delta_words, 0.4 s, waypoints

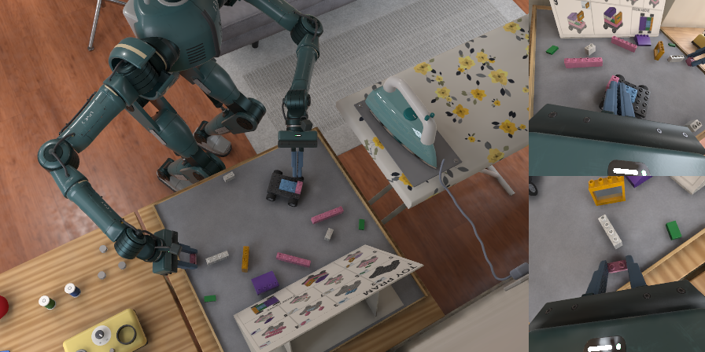R -183 1357 402, 64 77 4, 6 0 -100, 32. L 111 1305 643, 0 47 -88, -100 0 0, 3. Base. Camera 1391, 1 90 44, 100 -1 0

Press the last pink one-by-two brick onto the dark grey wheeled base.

R up 8 close 32 L left 1 down 4 tipaway 0 open 4 B500500500
